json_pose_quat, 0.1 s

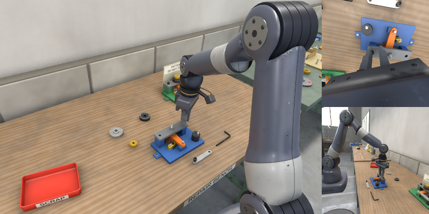R 470 -125 98, -1 0 -100, -45 89 0, 20. Base. Camera 14 365 641, 63 -51 -59, -60 -80 5
{"arm": {"position": [0.470, -0.125, 0.098], "rotation": [0.004, 0.233, -0.972, -0.001], "gripper": 0.020}, "base": [0.000, 0.000, 0.000]}

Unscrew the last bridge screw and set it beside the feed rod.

{"arm": {"position": [0.487, -0.133, 0.093], "rotation": [0.002, 0.178, -0.984, 0.000]}}
